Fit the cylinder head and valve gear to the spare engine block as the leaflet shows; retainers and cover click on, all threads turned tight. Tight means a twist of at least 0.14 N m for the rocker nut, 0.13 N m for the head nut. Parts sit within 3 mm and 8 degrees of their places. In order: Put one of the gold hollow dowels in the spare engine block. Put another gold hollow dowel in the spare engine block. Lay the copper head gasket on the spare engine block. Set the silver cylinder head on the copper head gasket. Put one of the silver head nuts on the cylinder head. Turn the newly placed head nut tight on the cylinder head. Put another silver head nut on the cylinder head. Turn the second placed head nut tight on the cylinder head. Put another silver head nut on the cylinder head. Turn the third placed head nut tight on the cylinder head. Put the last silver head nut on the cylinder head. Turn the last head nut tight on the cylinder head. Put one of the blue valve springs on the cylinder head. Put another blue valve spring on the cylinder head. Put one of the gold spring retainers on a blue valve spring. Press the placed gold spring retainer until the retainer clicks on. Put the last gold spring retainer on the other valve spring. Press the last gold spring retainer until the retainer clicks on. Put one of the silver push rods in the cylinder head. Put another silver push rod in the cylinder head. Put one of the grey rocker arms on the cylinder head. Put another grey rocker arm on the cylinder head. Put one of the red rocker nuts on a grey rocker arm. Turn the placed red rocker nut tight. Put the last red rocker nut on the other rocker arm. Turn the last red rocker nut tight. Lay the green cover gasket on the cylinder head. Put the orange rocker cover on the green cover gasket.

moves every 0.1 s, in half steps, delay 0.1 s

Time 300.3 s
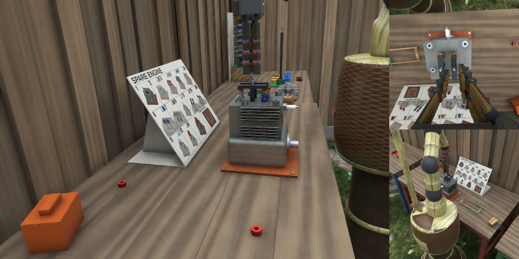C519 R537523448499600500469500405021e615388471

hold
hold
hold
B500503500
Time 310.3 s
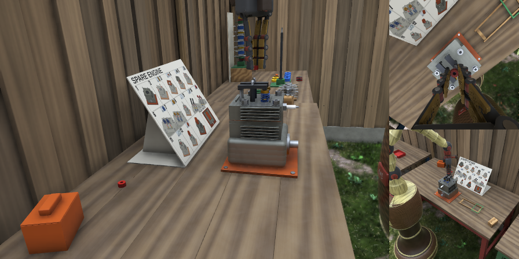C519 R539524457499600499584501554018e601388402

R503512499
R503502497
hold
hold
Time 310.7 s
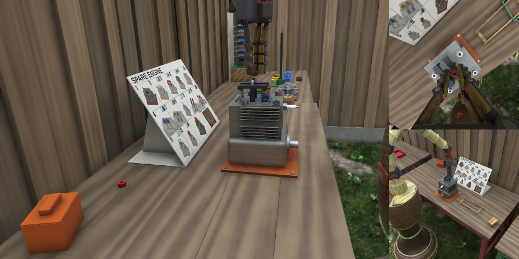C519 R540527457500600500583500556018e599389404

R500498500
hold
hold
R498498499
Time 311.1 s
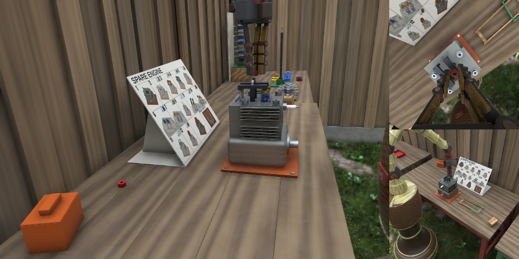C519 R539527458500600500583500556018e599389404

R498502499
R501506498
R503510499
R503510499
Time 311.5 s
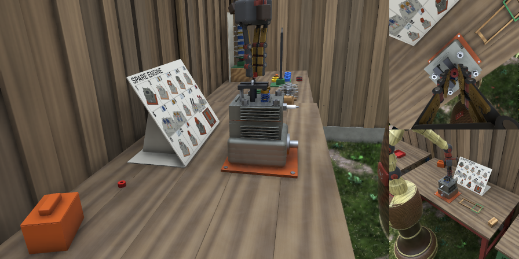C519 R539529458500600500583500556018e598390405

R503510499
R503516499
R503516497
R503516497
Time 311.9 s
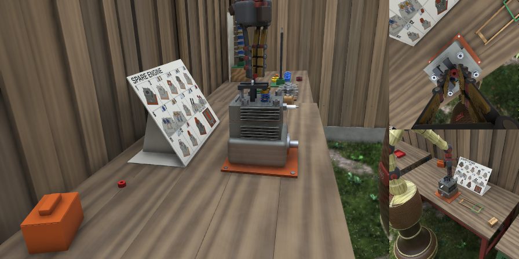C519 R539529458500600500583500556018e598391406

hold
hold
R503506497
R503500497
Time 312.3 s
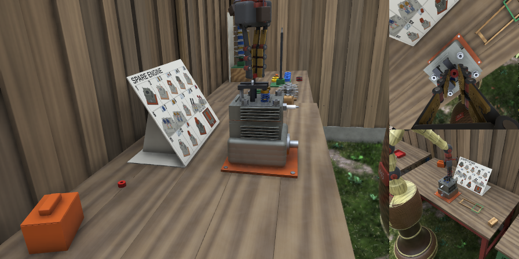C519 R539529458500600500583500556018e597391406

R503492497
R503484497
R503482497
R503486497
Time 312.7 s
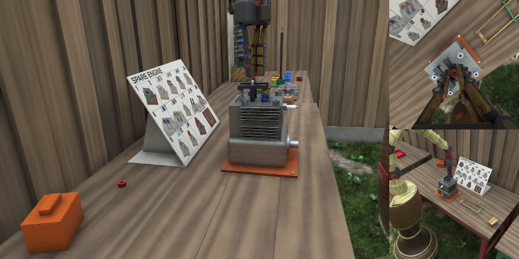C519 R539528458500600500583500556018e598390405

R503492497
hold
hold
hold
hold
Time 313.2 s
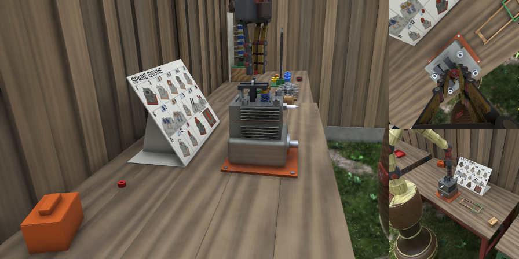C519 R539527457500600500583500556018e599389404

hold
R501496496
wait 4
R503498499
R503502499
R503506499
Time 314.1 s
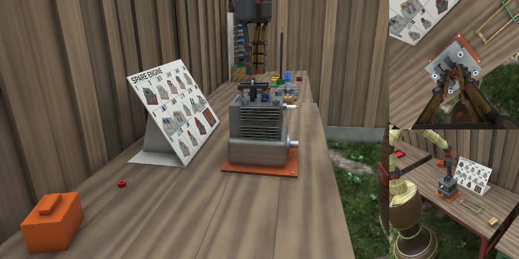C519 R539527457500600500583500556018e599389404

R503508499
R503510499
R503510497
R503510497
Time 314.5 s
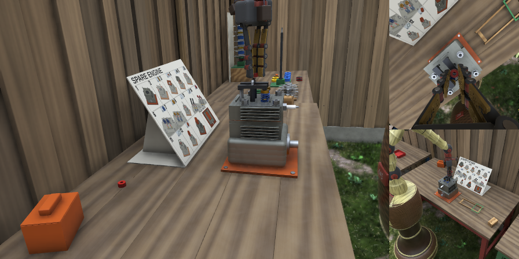C519 R539529457500600500583500556018e598390405

R501506496
hold
hold
hold
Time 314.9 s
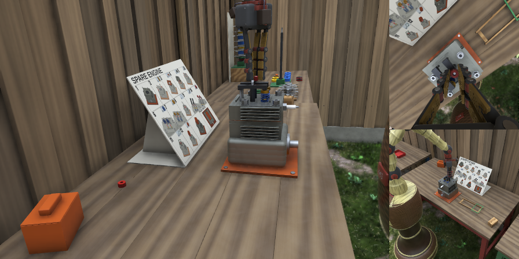C519 R539531457500600500583500556018e597391406

R501496496500546500500
R501496496500592500500
R501496496500608500500
R501496496500610500500
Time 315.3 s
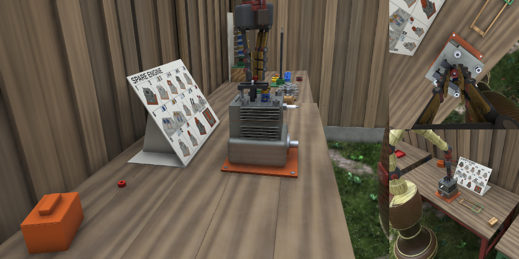C519 R539531458500600500599500516018e597391406

R501496496500612500500
R501496496500612500500
R501498496498610499500
R501498496498610499500
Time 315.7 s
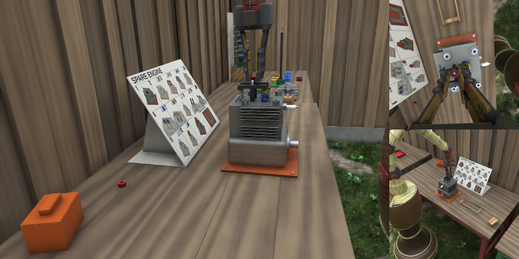C519 R539531458500600501585500447018e597391406

R499498496500612500500
R499496496500612500500
R499496496500610500500
R499496496500610500500
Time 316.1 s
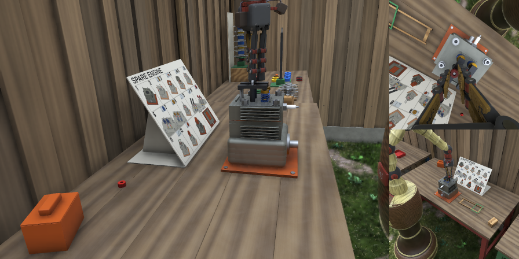C519 R539531458500600500519500402018e597391406

R499496496500612500500
R499496497499612502500
R499496497501610503500
R499496497502610501500
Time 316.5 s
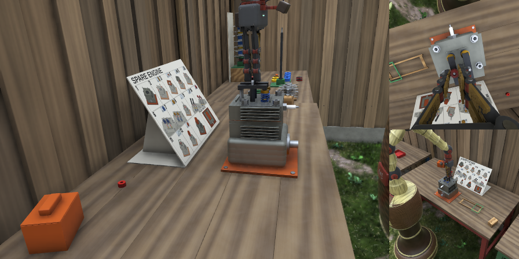C519 R540531458500600500433500426018e597391406

R499494497500612500500
R499494497500612500500
R499494497502612501500
R499494497502612501500
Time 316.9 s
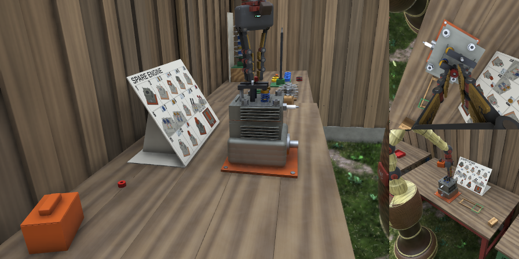C519 R540531458500600500400500499018e597391406

R499494497502610501500
R499494497500610500500
R499494497500612500500
R499494497502612501500
